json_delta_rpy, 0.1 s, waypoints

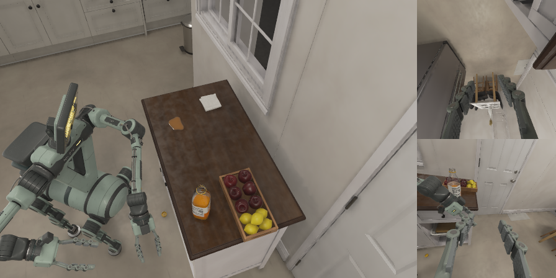R 553 -396 1174, 80 37 -47, 42 -91 0, 60. L 677 -274 961, 40 -51 -77, 69 72 -12, 56. Camera 1017 -536 2226, -22 56 -80, 93 37 1

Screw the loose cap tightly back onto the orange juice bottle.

{"right": {"position": {"x": -0.1, "y": 0.1, "z": 0.2}, "rotation": {"roll": 0.4, "pitch": 0.0, "yaw": 0.6}}, "left": {"position": {"x": -70.5, "y": 14.9, "z": -170.0}, "rotation": {"roll": 19.3, "pitch": 10.4, "yaw": -1.1}}}
